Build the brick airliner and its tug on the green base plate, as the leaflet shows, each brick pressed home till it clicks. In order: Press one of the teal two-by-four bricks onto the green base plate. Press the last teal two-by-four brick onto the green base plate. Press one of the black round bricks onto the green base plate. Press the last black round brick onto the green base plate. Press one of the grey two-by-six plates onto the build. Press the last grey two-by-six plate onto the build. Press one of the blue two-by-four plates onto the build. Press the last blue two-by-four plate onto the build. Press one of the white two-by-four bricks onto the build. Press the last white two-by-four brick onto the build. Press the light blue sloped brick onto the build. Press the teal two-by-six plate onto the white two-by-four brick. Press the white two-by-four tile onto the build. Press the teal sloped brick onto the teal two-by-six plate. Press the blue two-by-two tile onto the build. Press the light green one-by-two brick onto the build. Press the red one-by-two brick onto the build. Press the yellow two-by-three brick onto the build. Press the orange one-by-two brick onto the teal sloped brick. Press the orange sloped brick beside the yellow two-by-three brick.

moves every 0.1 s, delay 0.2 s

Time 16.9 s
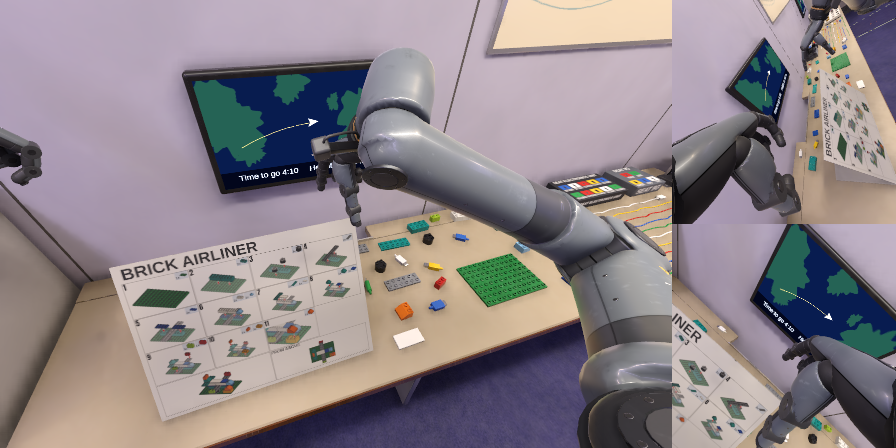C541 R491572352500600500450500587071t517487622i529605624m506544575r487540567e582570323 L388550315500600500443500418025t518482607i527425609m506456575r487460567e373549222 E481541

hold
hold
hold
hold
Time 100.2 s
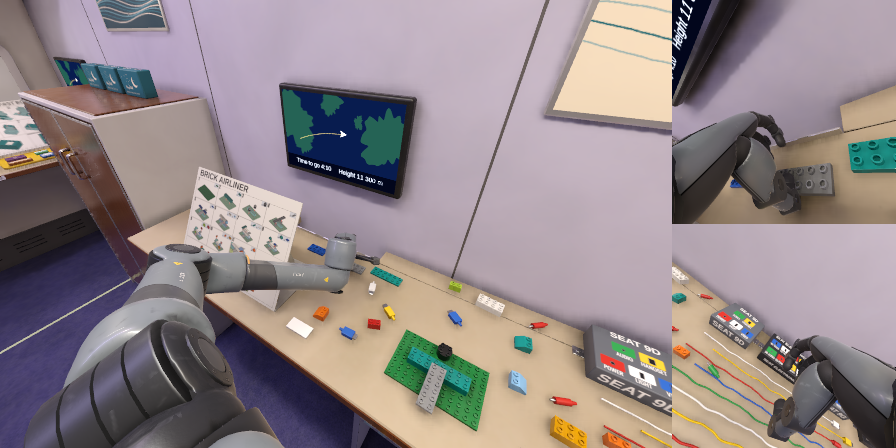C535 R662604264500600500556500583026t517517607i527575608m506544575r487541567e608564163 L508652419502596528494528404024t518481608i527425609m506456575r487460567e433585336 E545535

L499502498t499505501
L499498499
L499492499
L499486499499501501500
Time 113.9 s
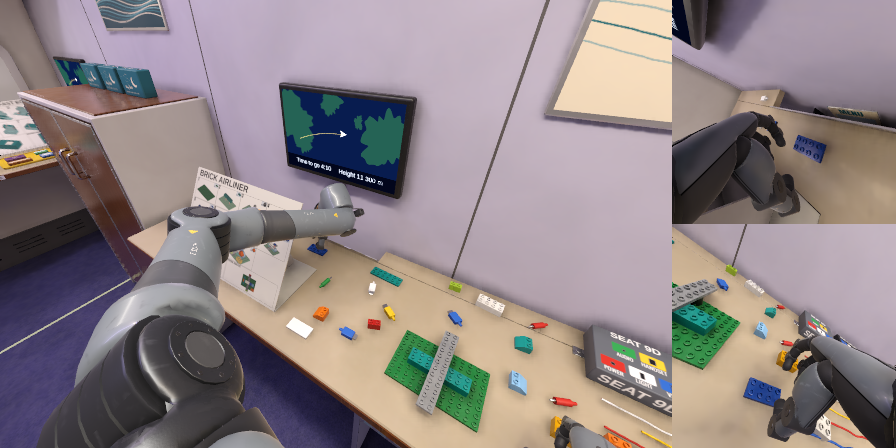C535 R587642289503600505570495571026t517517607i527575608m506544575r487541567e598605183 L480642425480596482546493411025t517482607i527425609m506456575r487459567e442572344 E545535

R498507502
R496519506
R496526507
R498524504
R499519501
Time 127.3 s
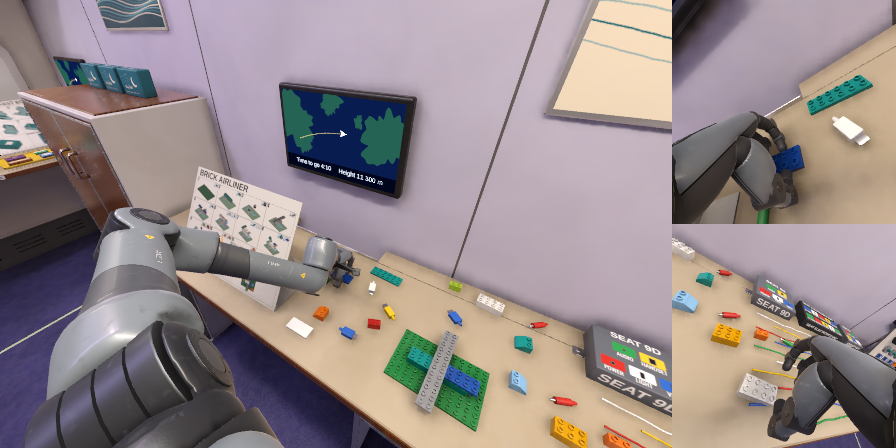C535 R609638269500600500588499548025t517517608i527575609m506543575r487540567e596599166 L503656402503600504467505406015t517476608i526434609m506456569r487459561e424568336 E545535

L500497500
L500495500
L501488499m500500497r500499498
L503481495
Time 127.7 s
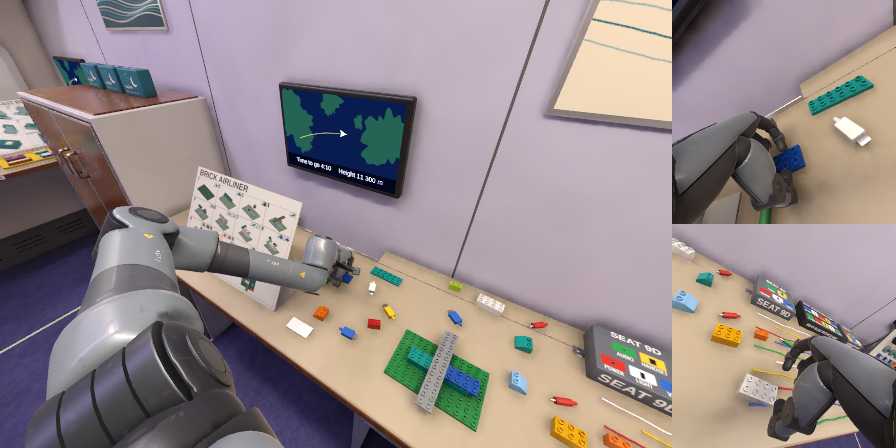C535 R609638269501600500588499548025t517517608i527575609m506543575r487540567e596599166 L503655402503600504467505406014t517475608i526434609m506456566r487458558e424567336 E545535

L513478480
L523480464499501499500
L529486454
L531492451499502499500
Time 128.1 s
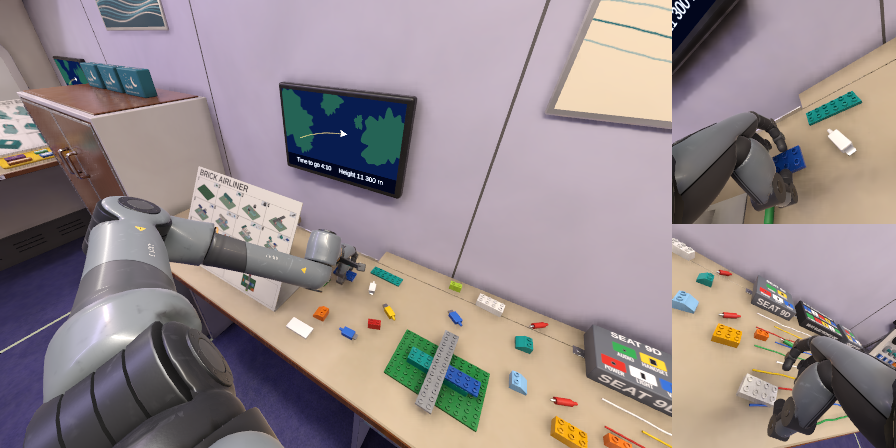C535 R609638269501600500588499548025t517517608i527575609m506543575r487540567e596599166 L507648396503600504467505406014t517475608i526434609m506456564r486458557e423563335 E545535

L532496450498502499500e508514504
L532497451497502499500e511518505
L533497452498503499500e515522506
L534497453498503499500e518526506
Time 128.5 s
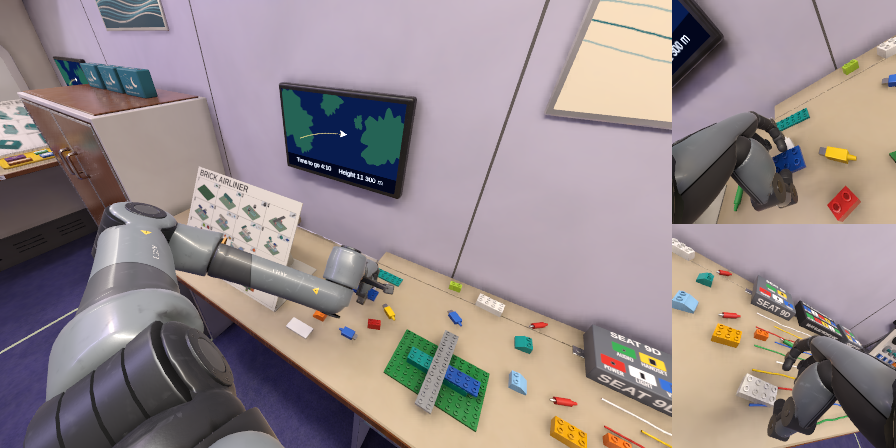C535 R609639269501600500588499548025t517517608i527575609m506543575r487540567e596599166 L521644375505600502464504407014t517475608i526434609m506456564r486458557e424566336 E545535

L538496456498502499500e526531507
L539497458498502499500e532534506
L534499455498502500500e531533503
L524501453498501500500e527528500
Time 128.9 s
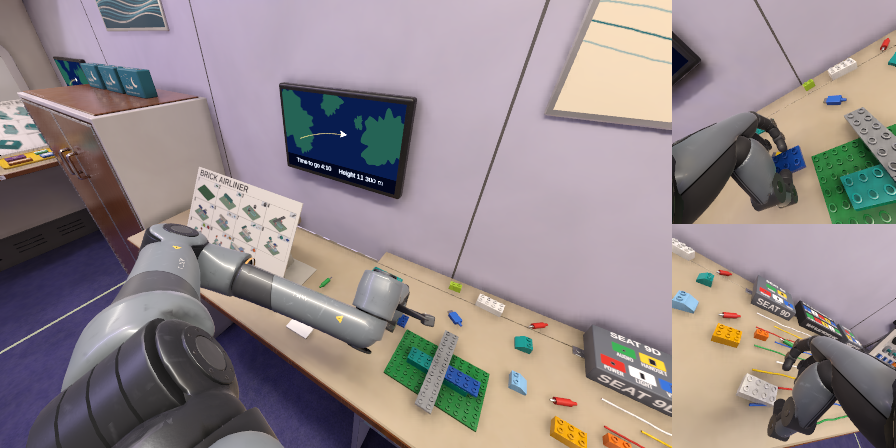C535 R609639269501600500588499548025t517517608i527575609m506543575r487540567e596599166 L537643355506600499461502408014t517475608i526434609m506456564r486458557e432577339 E545535

L512505465e517519498
L503509480
L500507492
hold
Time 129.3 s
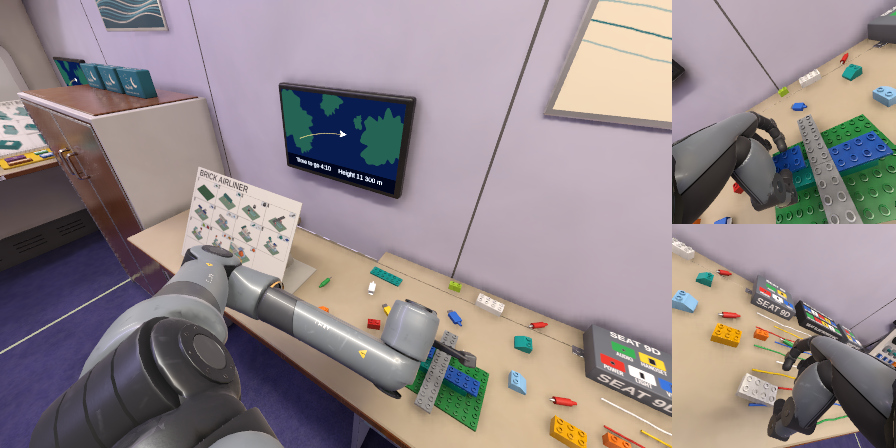C535 R609639269500600500588499548025t517517608i527575609m506543575r487540567e596599166 L545644338506600497460500408014t517475608i526434609m506456564r486458557e443589339 E545535

L500500500500501500500
hold
L499501500
L497504501499502497500
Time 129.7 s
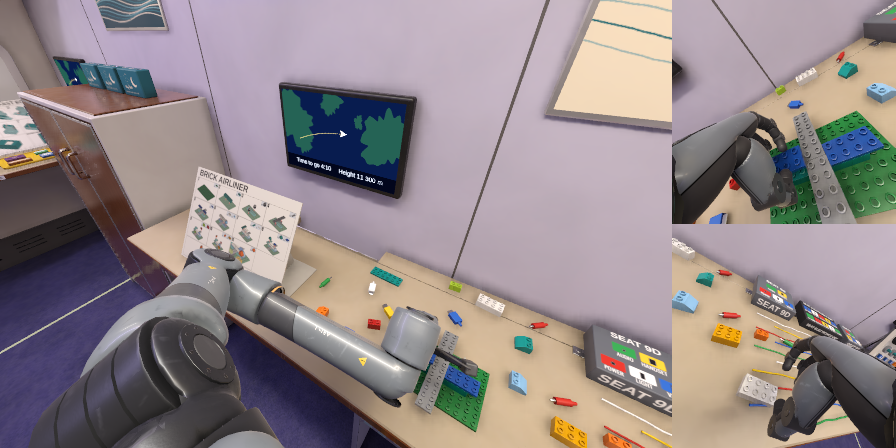C535 R609639269500600500588499548025t517517608i527575609m506543575r487540567e596599166 L546645337507600497459500409014t517475608i526434609m506456564r486458557e444590339 E545535

L495508501499504495500t501497498i500506498m500499500
L497508499
L499506499500501499500
L500503500
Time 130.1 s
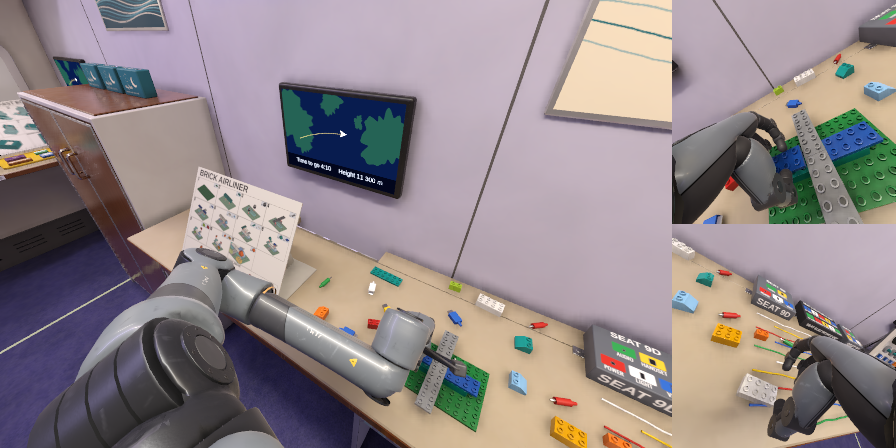C535 R609639269500600500588499548025t517517608i527575609m506543575r487540567e596599166 L544647337511599496456501410014t517475608i526434610m506455564r486458557e441589338 E545535

hold
L500501499t500498499i499505498
L500501498
L502501498
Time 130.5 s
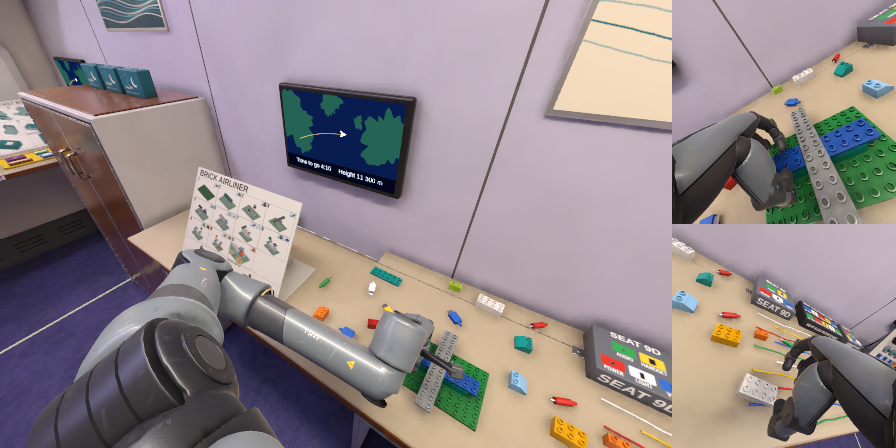C535 R609639269500600500588499548025t517517608i527575609m506543575r487540567e596599166 L544648337511599496456502410014t517475608i526434610m506455564r486458557e440590337 E545535

L503502500
L501502502
L499502503
L498504502
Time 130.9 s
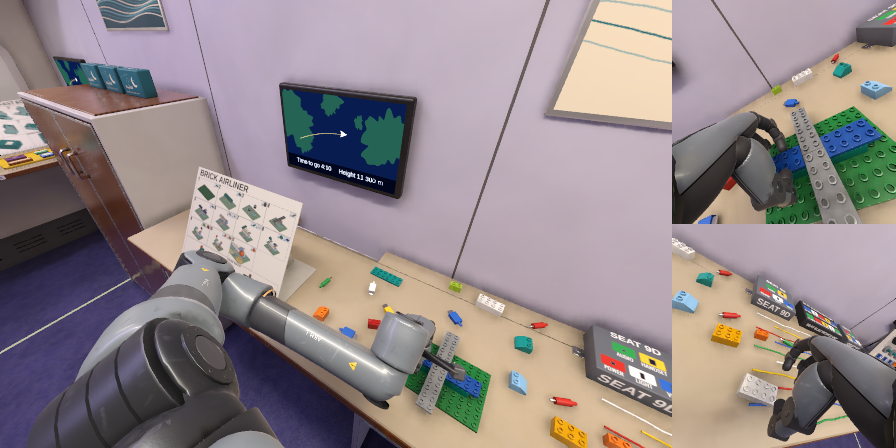C535 R609639269501600500588499548025t517517608i527575609m506543575r487540567e596599166 L545648337511599496456502410014t517475608i526434610m506455564r486458557e441590337 E545535

L499506500t500496498i499507497m500501501r500500501
L499509500t501491496i499512494m500501502r500500502
L499512500t502485494i499518491
L499514500t502484494i498519490m500499500r500499500
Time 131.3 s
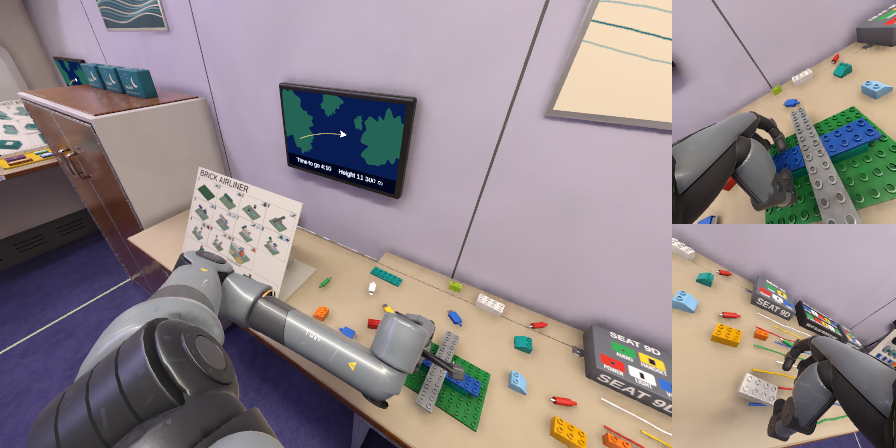C535 R609639269501600500588499548025t517517608i527575609m506543575r487540567e596599166 L545649337512599497456502410014t517475607i526433609m506455564r486458557e440590337 E545535

L499514500m500499499r500500499
hold
L498514501
hold
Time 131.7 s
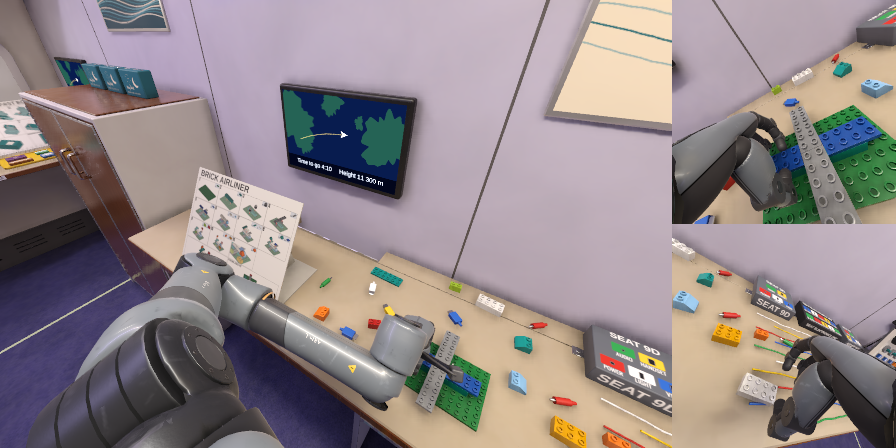C535 R609639269501600501588499548025t517517608i527575609m506543575r487540567e597599167 L546650337512599497456503410014t517475607i526433609m506455565r486457557e441591337 E545535

hold
R500514507499502501500 L498509501t501492498i499510496
R498526511499503501500 L498504501t500500501i500501500
R498527508500502500500 L499502501t500501500i500499500
R499522503t501503500i500497500 L499501500t500502500i500498500
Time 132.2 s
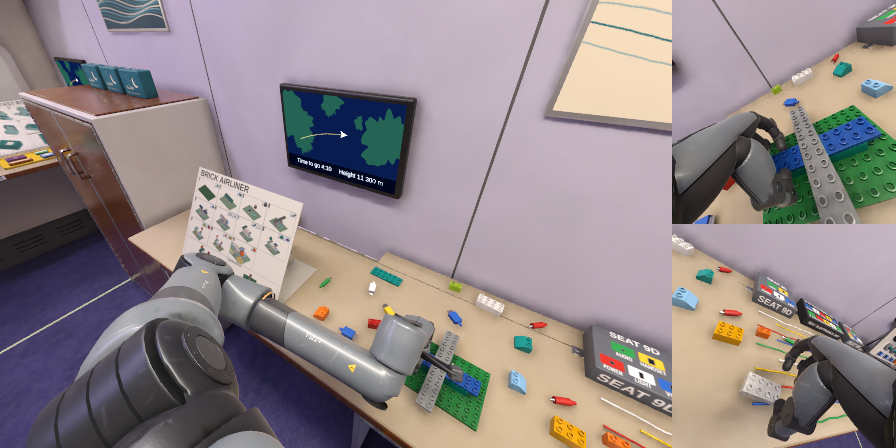C535 R608643271500600500589500546025t517517608i527575609m506543575r487540567e596600168 L545649337512599497456502410014t517475607i526433609m506455564r486458557e440591337 E545535

R500516500t500505500i499495500 L499500500t500503500i500497500
R500510499t500505500 Lt500504500i500497500
R500505500i500495500 Lt500506500i501493500m500501504r500501503
Rt500502500i499495500 Lm500501507r500501505
